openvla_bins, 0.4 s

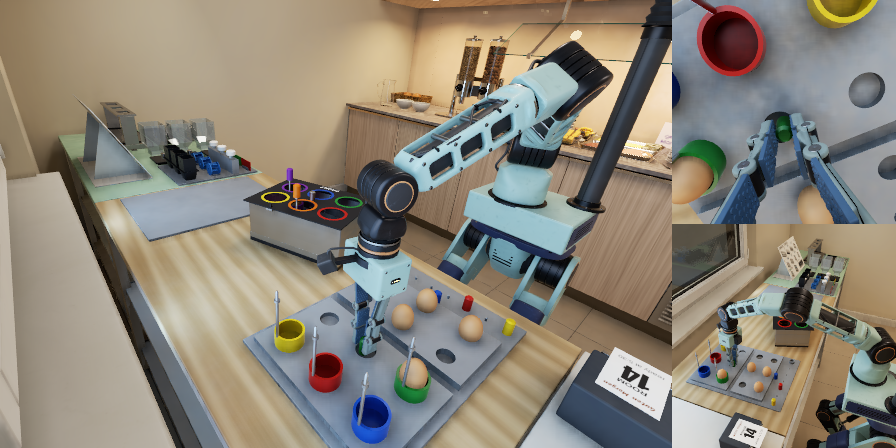R 51 199 605, -7 89 45, -53 -41 74, 17. Base. Camera 491, 7 -89 -45

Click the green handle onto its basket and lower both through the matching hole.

128 124 126 128 128 128 0 128 128 128
